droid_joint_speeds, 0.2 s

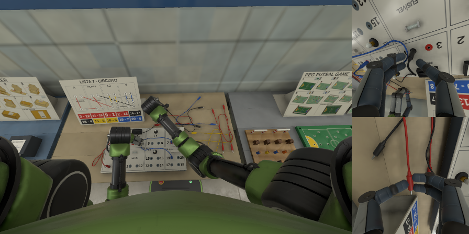R joints -43 19 83 -25 -70 -140, 520 125 49, 0 0 -100, -100 -8 0, 6, tips 0 -12 128, 12 11 130, -12 11 130. L joints 1 -26 136 -19 -88 -114, 339 220 77, 10 -30 -95, 43 87 -23, 21, tips 0 21 146, 12 -19 147, -12 -17 147. Torso joints 636. Base. Head 0 62. Camera 95 1 824, 47 0 -88, 0 -100 0

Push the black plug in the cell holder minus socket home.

[0.00, 0.00, 0.00, 0.00, 0.00, 0.00, 1.00, 0.000, 0.000, 0.000, 0.000, 0.000, 0.000, 0.000, 0.000, 0.000, 0.00, 0.02, 0.05, 0.00, -0.06, -0.02, 0.84, 0.000, 0.000, 0.000, 0.000, 0.005, -0.002, 0.000, 0.000, 0.000, 0.001, 0.000, 0.000, 0.00, 0.00, 0.00]
